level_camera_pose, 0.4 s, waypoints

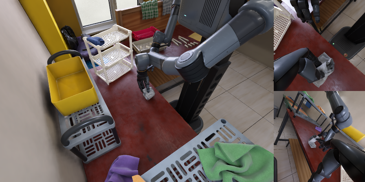R 104 641 806, -9 97 -24, -37 -25 -89, 96, tips 17 -13 122, 29 107 123, 6 107 125, -18 107 121. L 49 671 595, 26 74 -62, 28 -67 -69, 7, tips 17 -30 124, 24 -53 126, 6 -54 125, -13 -48 121. Base. Camera 743, -2 75 66, 100 3 0
R526660452491597476463475411096t500500500i500500500m500500500r500500500 L512668399526574438528433431007t500500500i500500500m500500500r500500500 B500500500

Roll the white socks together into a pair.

L511670404530559425520419445000t502483495i499511495m500504498
